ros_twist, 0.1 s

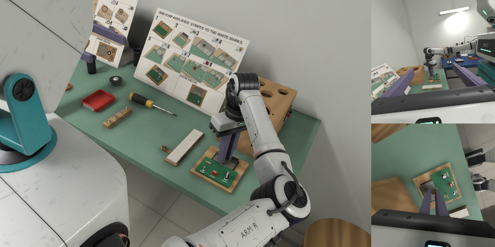R 556 -109 841, 0 0 -100, -89 46 0, 13. L 451 273 1092, 15 -99 -7, -99 -15 0, 128. Base. Camera -27 -328 1469, 64 41 -65, 60 -79 9

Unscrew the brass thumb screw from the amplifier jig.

right_twist: {linear: {x: 0.000, y: 0.000, z: 0.000}, angular: {x: 0.00, y: 0.00, z: 0.00}}
right_gripper: {position: 0.000}
left_twist: {linear: {x: 0.000, y: 0.000, z: 0.000}, angular: {x: 0.00, y: 0.00, z: 0.00}}
left_gripper: {position: 0.128}
cmd_vel: {linear: {x: 0.000, y: 0.000}, angular: {z: 0.00}}
